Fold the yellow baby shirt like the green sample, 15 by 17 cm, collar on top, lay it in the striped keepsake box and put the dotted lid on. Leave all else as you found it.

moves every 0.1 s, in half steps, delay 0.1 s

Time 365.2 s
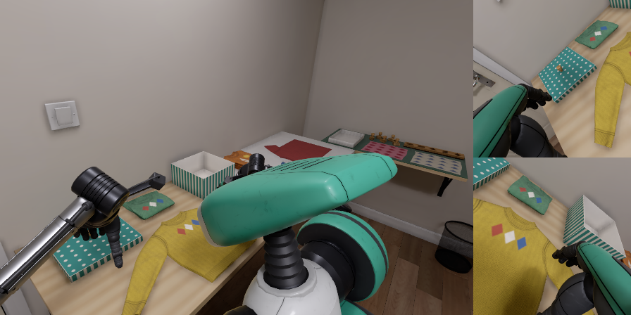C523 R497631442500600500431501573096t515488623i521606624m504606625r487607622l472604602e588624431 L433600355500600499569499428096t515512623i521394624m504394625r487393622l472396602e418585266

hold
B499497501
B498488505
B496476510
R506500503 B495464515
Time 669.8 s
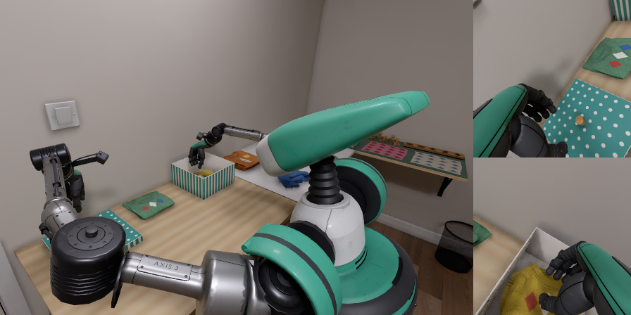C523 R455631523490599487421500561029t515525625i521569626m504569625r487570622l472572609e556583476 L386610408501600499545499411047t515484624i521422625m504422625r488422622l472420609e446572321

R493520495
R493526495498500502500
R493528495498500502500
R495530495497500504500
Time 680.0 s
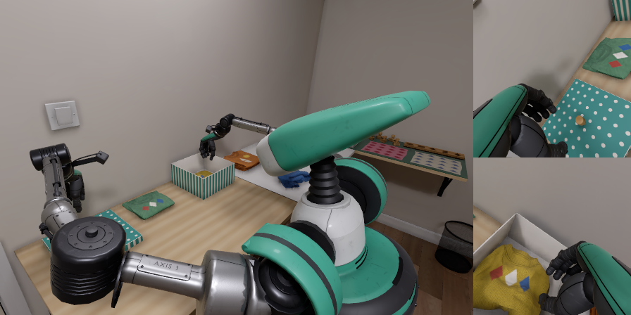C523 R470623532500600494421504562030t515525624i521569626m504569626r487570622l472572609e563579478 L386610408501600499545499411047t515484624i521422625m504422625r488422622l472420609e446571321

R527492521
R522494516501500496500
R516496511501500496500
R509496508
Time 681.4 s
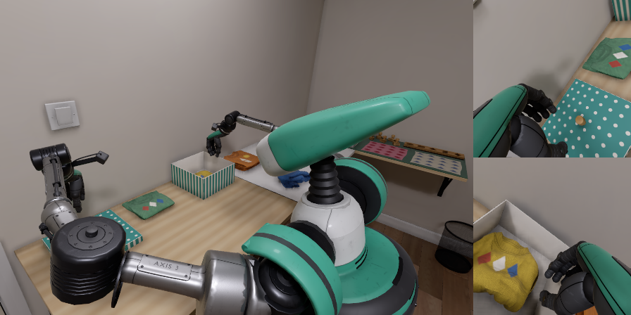C523 R476622536505600496422506562019t515530624i521563625m504565625r487564622l472567609e565578479 L386610408501600499545499411047t515484624i521422625m504422625r488422622l472420609e446571321

R493508493t501508498i500494499m500496500
R494506491t499494502i500504501m500500501
R495506491
R497506493498500498500m500501500
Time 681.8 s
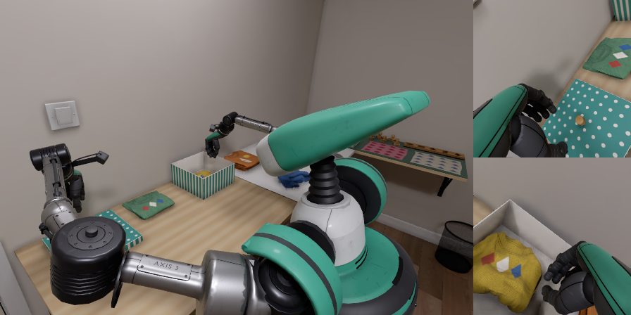C523 R475623535506600495422508562008t516537623i521558625m504562625r487563622l472565609e563579479 L386610408501600499545499411047t515484624i521422625m504422625r488422622l472420609e446571321

R495506493
R494506491
R495508491t500499500
R497508493
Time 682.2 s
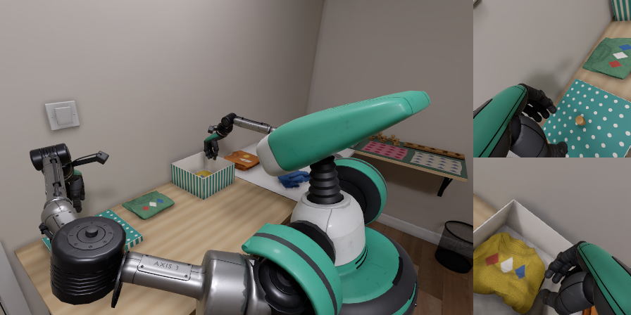C523 R474625533507600494422509562016t515532624i521563625m504563625r487563622l472565609e563579478 L386610408501600499545499411047t515484624i521422625m504422625r488422622l472420609e446571321

R497506493498500498500
R495506493
R493508493
R494508491
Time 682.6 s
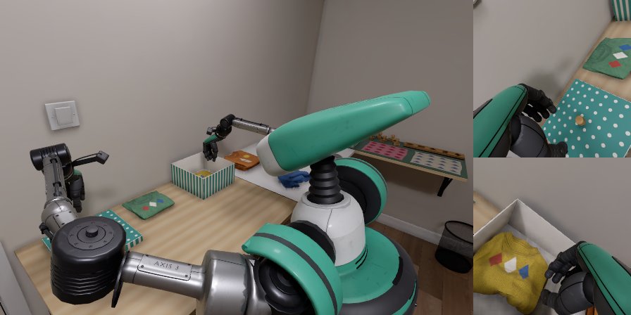C523 R473626532508599494422510562017t515531624i521563625m504563625r487563622l472565609e562580478 L386610408501600499545499411047t515484624i521422625m504422625r488422622l472420609e446571321

R495508491498500498500
R495506493e490496496
R495508493e494494497
R495506493
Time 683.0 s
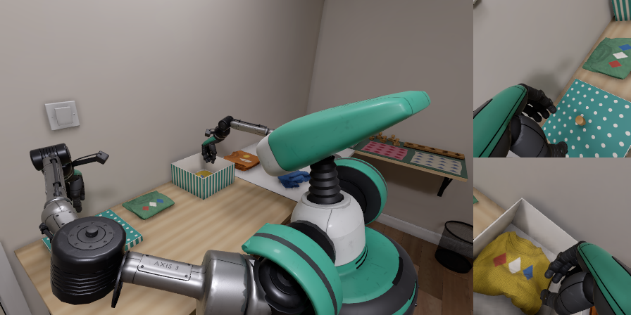C523 R472628530509599493422512561017t515531624i521563625m504563625r487563622l472565609e560580478 L386610408501600499545499411047t515484624i521422625m504422625r488422622l472420609e446571321

R497508493498500500500
R497508493498500498500
R495508493
R495508493500500498500
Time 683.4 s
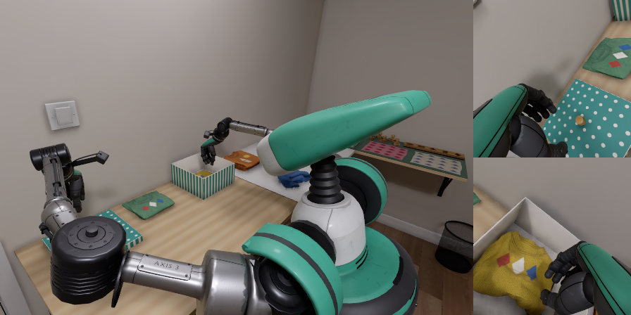C523 R471630529510599492422513561017t515531624i521563625m504563625r487563622l472565609e560580477 L386610408501600499545499411047t515484624i521422625m504422625r488422622l472420609e447571321

R497508493498500498500
R497508493
R497508493
R497510493
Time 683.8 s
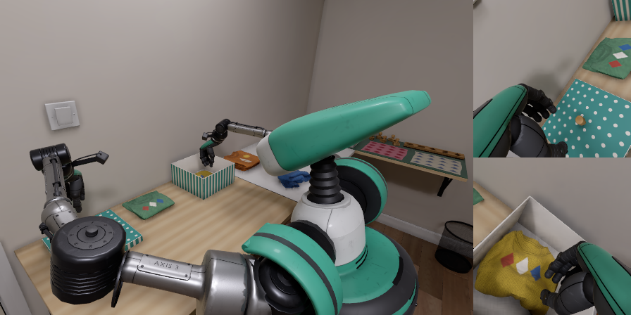C523 R470632527511599491422514561017t515531624i521563625m504563625r487563622l472565609e558581477 L386610408501600499545499411047t515484624i521422625m504422625r488422622l472420609e447571321

R499510496498500498500
R499510496
R499510496
R499510496
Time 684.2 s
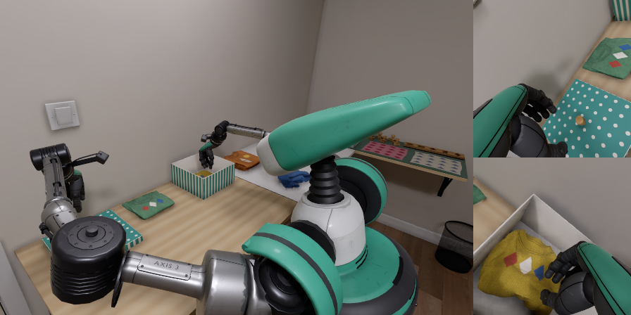C523 R469634526512599491422515561017t515531624i521563625m504563625r487563622l472565609e558581477 L386610408501600499545499411047t515484624i521422625m504422625r488422622l472420609e447571321

R501510496498500498500
R501510496
R501510496
R500510498
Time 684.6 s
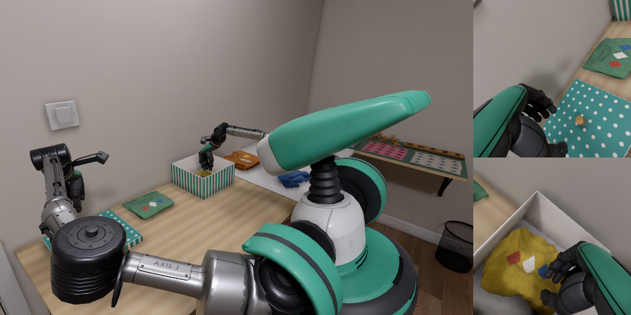C523 R469636526513599490423517561017t515531624i521563625m504563625r487563622l472565609e557582477 L386610408501600499545499411047t515484624i521422625m504422625r488422622l472420609e447571321

R500510498498500498500
R500512498
R500512498
R502512498
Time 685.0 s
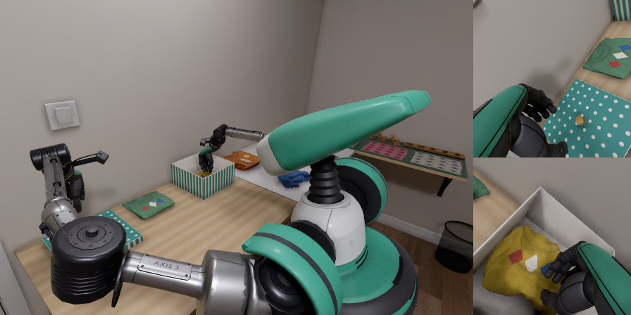C523 R469639525514598489423518561017t515531624i521563625m504563625r487563622l472565609e556583476 L386610408501600499545499411047t515484624i521422625m504422625r488422622l472420609e447571321

R503510496498500500500
R501510496
R501510496
R501510496500500498500
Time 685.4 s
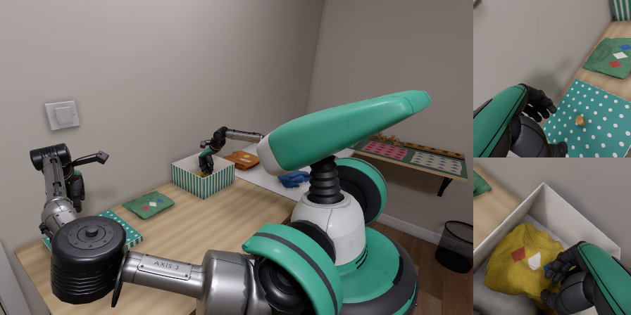C523 R470641525515598488423519561017t515531624i521563625m504563625r487563622l472565609e557585476 L386610408501600499545499411047t515484624i521422625m504422625r488422622l472420609e447571321

R503510496
R503510496
R503510496498500500500
R503510496
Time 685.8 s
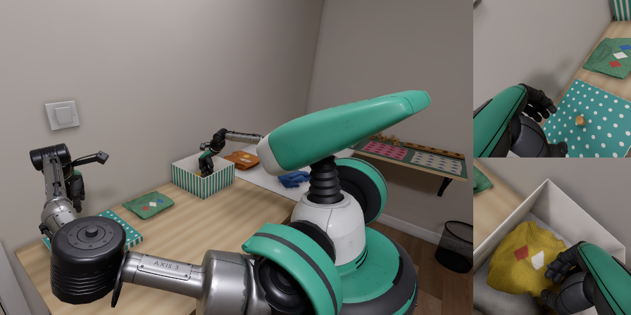C523 R470644524515598488423519561017t515531624i521563625m504563625r487563622l472565609e557585477 L386610408501600499545499411047t515484624i521422625m504422625r488422622l472420609e447571321

R503510496498500498500
R503510496
R503510494
R503510494
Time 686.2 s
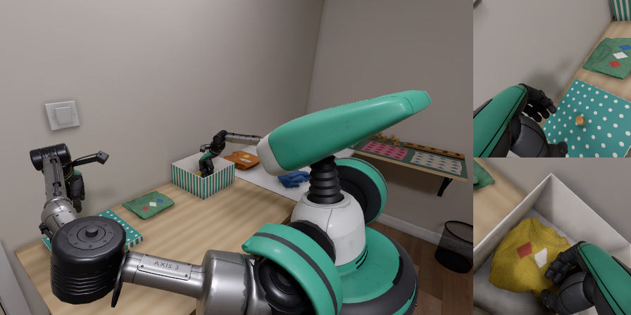C523 R470646523517598487423521561017t515531624i521563625m504563625r487563622l472565609e557586477 L386610408501600499545499411047t515484624i521422625m504422625r488422622l472420609e447571321

R503510494
R503510494498500498500
R503510494
R503510494
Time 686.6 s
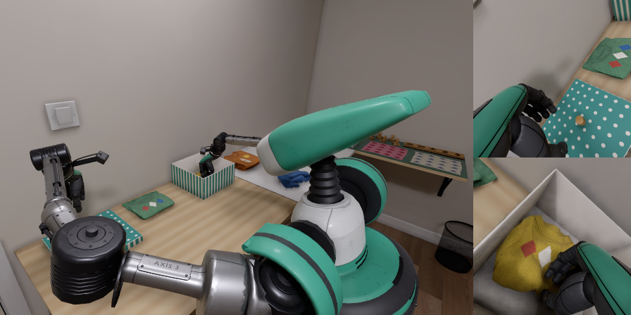C523 R471648522517598487423522560017t515531624i521563625m504563625r487563622l472565609e558587477 L386610408501600499545499411047t515484624i521422625m504422625r488422622l472420609e447571321

R505510495
R505508497
R503506496
R501506496
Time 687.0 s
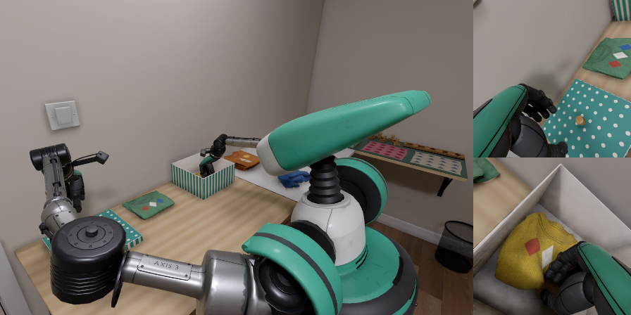C523 R471650521517598486423522560017t515531624i521563625m504563625r487563622l472565609e558588477 L386610408501600499545499411047t515484624i521422625m504422625r488422622l472420609e447571321

Rm499500500
hold
Ri500499500
hold
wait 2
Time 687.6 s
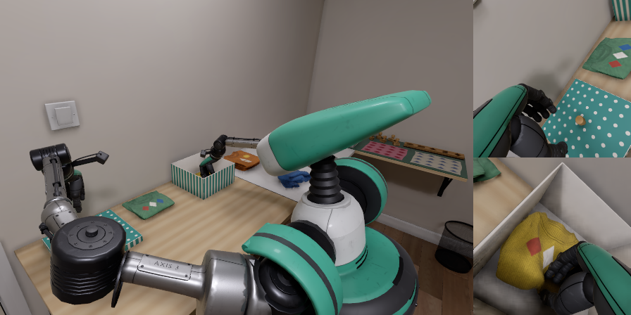C523 R471651521517598486423522560017t515531624i521562625m503563625r487563622l472565609e559588477 L386610408501600499545499411047t515484624i521422625m504422625r488422622l472420609e447571321

Rm501500501
hold
R502502500
R502504500
R502506500
Ri500501500
R500506498m500501500r500501500
hold
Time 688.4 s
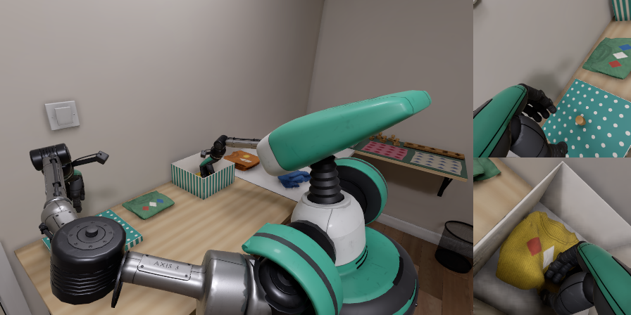C523 R472651521517598487423522560016t515531624i521562625m504562626r487563622l472565609e559588477 L386610407501600499545499411047t515484624i521422625m504422625r488422622l472420609e447571321

hold
R502506500
hold
Rm499501500
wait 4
Rm500502501
hold
hold
R500500500
R500498500
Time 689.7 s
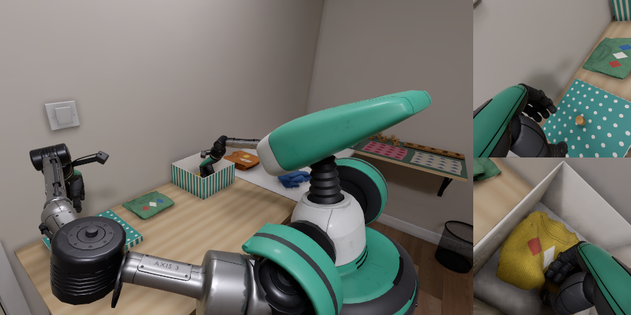C523 R472652521517598487423522560017t515531624i521563625m504563625r487563621l472565609e559588477 L386610407501600499545499411047t515484624i521422625m504422625r488422622l472420609e447571321

R500492500m501502501
R502486500
R502478500
R500474500
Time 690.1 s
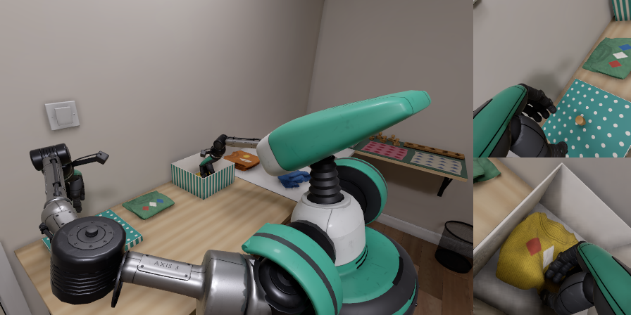C523 R472650521518598486423522560017t515531624i521563625m504564625r487564621l472565609e559588477 L386610408501600499545499411047t515484624i521422625m504422625r488422622l472420609e447571321

R498472500m500499500
R498470502
R500468502r500499500
R500470502m499499500
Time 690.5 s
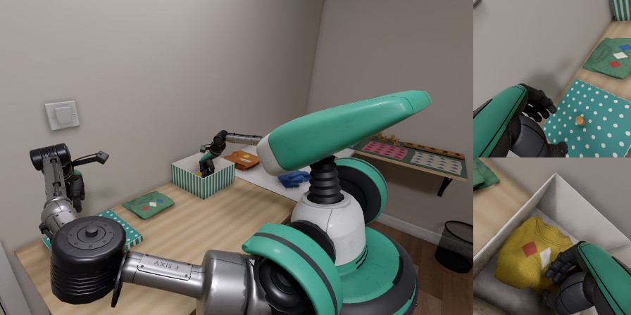C523 R471645521517598486423522560017t515531624i521563625m505564626r487564622l472565609e559586477 L386610408501600499545499411047t515484624i521422625m504422625r488422622l472420609e447571321

R500472500
R500472500
R501474504502500502500
R503476507
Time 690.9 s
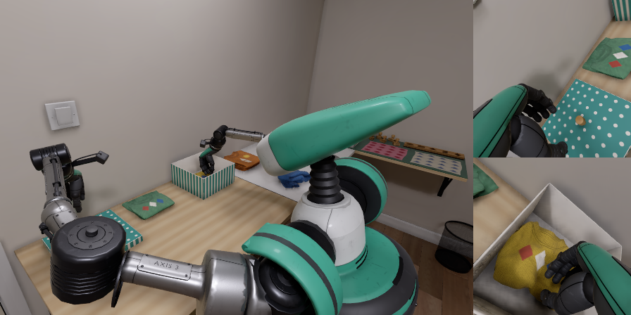C523 R471639521518597486423522560017t515531624i521563625m504563626r487563622l472565609e559584477 L386610408501600499545499411047t515484624i521422625m504422625r488422622l472420609e447571321

R506476511502500502500
R510472514502500502500
R513472517503500505500
R513472519
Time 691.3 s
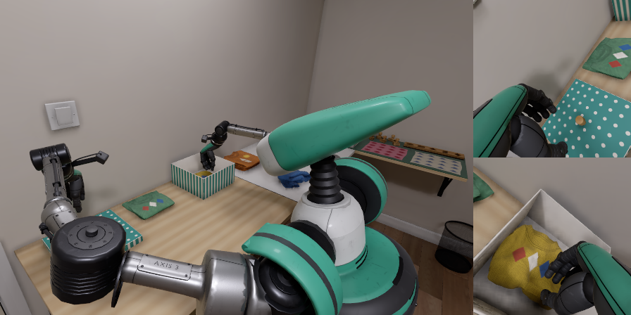C523 R472634523516598488423520561017t515531624i521563625m504563626r487563622l472565609e560582478 L386610408501600499545499411047t515484624i521422625m504422625r488422622l472420609e447571321

R517472521503500505500
R517474521503500505500e515486505
R518474524505500505500
R516474523503500505500
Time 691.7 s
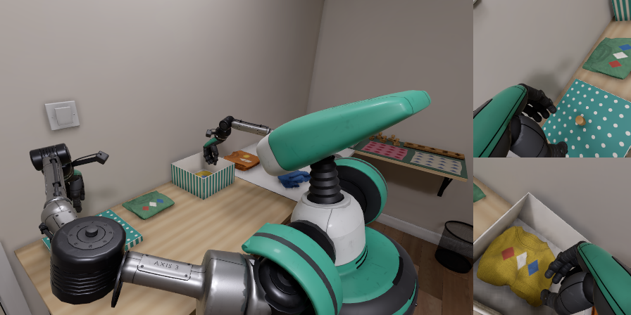C523 R475628528513599490422516561017t515531624i521563625m504563626r487563622l472565609e563580479 L386610408501600499545499411047t515484624i521422625m504422625r488422622l472420609e447571321

R515478521503500505500
R515480521503500505500
R513482519
R512484514502500502500
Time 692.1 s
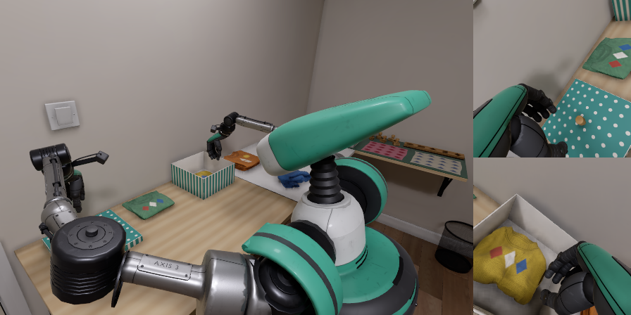C523 R478623532509599493422512561017t515531624i521563625m504563626r487563622l472565609e566579479 L386610408501600499545499411047t515484624i521422625m504422625r488422622l472420609e447571321

R508490510502500502500
R505494507
hold
hold
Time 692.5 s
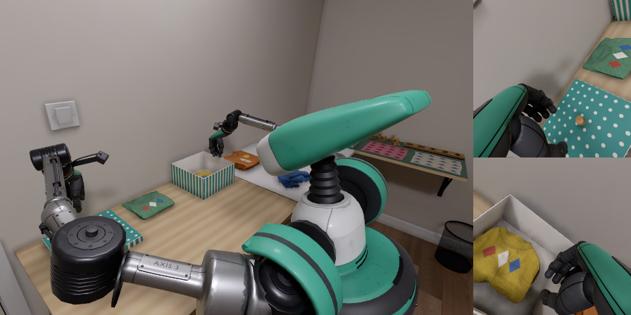C523 R480621535508599494422510561017t515531624i521563625m504563626r487563622l472565609e568578480 L386610408501600499545499411047t515484624i521422625m504422625r488422622l472420609e447571321

hold
R504496499502500502500 L500500500
R509492497 L500502500
R514486498502500502500 L500504502
R517482497503500505500 L500506502
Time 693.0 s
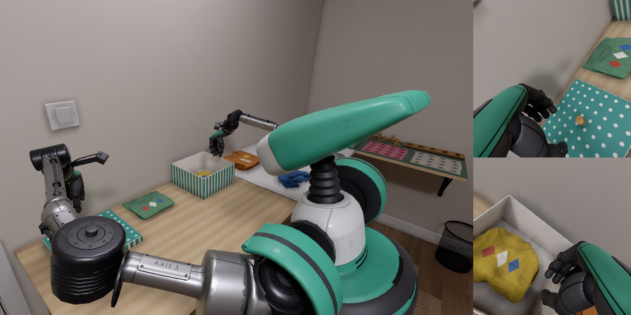C523 R480621535507600494422509562017t515531624i521563625m504563626r487563622l472565609e569578480 L385610408501600499545499411047t515484624i521422625m504422625r488422622l472420609e447571321

R521478494505500507500 L499508504
R526474492505500507500 L501510504
R530472491505500507500 L501512506
R530474489505500507500 L499514506
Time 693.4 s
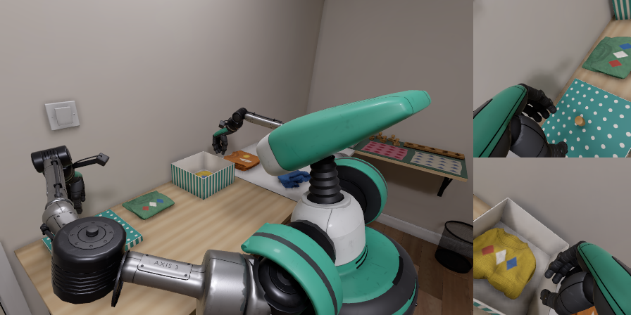C523 R484617534504600497421505562017t515531624i521563625m504563626r487563622l472565609e577577481 L385612408501600499545499411047t515484624i521422625m504422625r488422622l472420609e446572321

R529478487505500507500 L497514508
R529480487505500507500 L497516508
R527484486505500505500 L499518508
R523490484503500505500e541494497 L499518508
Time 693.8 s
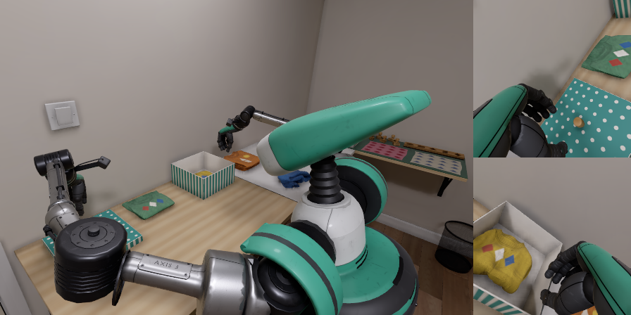C523 R490612532498600502421497562017t515531624i521563625m504563626r487563622l472565609e588577482 L385615410501600499545499411047t515484624i521422625m504422625r488422622l472420609e446573323

R522494479503498505500e539498497 L499518508
R523498476503498505500 L496520510
R523502472505498505500 L498522510
R522502467505498505500 L498520510
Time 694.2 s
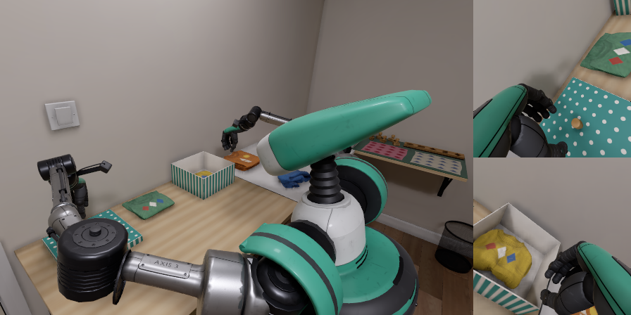C523 R495610527494600505421493561017t515531624i521563625m504563626r487563622l472565609e596578481 L384619412501600499545499411047t515484624i521422625m504422625r488422622l472420609e446575325

R523502463505496505500 L498520510
R525502460505494505500 L496520510502500500500
R526502458505494505500 L498522510
R526502458503494505500 L498520510
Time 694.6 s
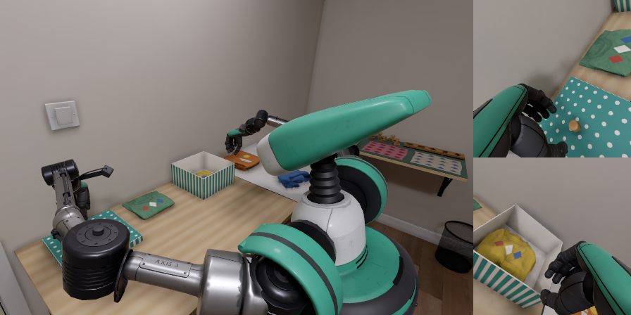C523 R499611520490599509420487558017t515531624i521563625m504563626r487563622l472565609e605580480 L384624414501600499545499411047t515484624i521422625m504422625r488422622l472420609e445577327

R526504458503492505500 L498520510
R524504457505492505500 L497518508
R524504456505494505500 L499516508
R522502455503494505500 L499516508
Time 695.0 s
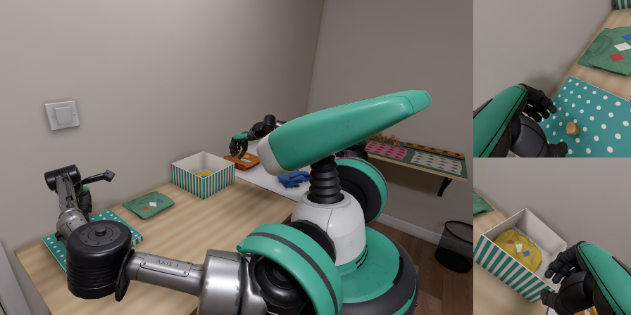C523 R504611512486598512418482554017t515531624i521563625m504563626r487563622l472565609e614583477 L383628416501600500545499411047t515484624i521422625m504422625r488422622l472420609e445579329

R521504459503492505500 L499516508
R521504463504492503500 L499514506
R518504467504494503500 L499512506
R516502468504494503500 L497512506
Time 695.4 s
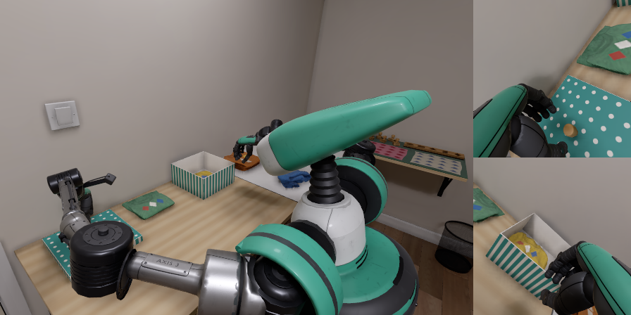C523 R508612503482597515416477549017t515531624i521563625m504563626r487563622l472565609e621585474 L383632418501600500545499411047t515484624i521422625m504422625r488422622l472420609e445581331

R513502472 L497510504
R512502478502496502500 L500508502
R509502485 L500504502
R506500491 L502502502500500502500
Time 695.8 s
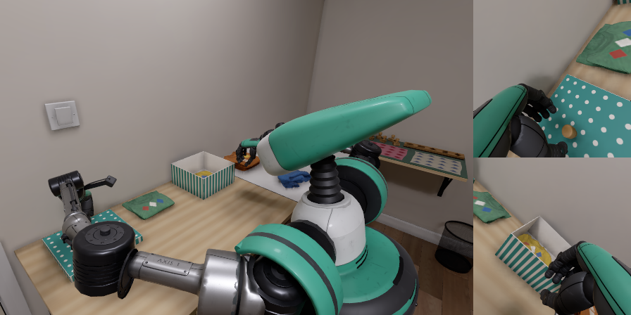C523 R511613497480597516415475546017t515531624i521563625m504563626r487563622l472565609e626587471 L383634418501600500545499411047t515484624i521422625m504422625r488422622l472420609e445582332

R503500496500498500500
L500500500
R500500500
hold
